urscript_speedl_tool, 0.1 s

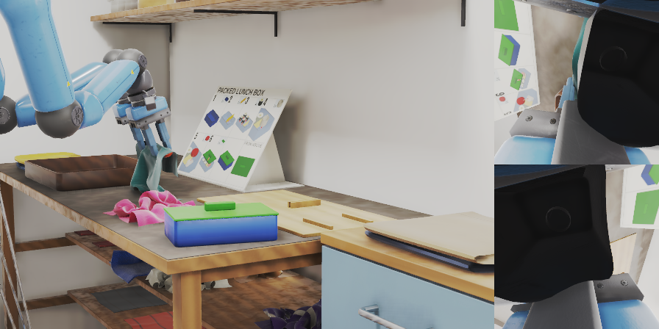R -219 219 2009, 29 95 15, 83 -32 45, 25. L -269 218 2114, 29 94 16, -83 33 -45, 13. Base. Camera 344, 0 13 99, 100 1 0

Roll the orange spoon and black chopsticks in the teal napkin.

speedl(in_tool([-0.002, -0.077, 0.037, 0.16, 0.00, -0.02]), a=5) # right
rq_move(198) # right
speedl(in_tool([0.000, 0.079, 0.039, -0.20, 0.00, -0.03]), a=5) # left
rq_move(229) # left
set_base([0.000, 0.000, 0.00])
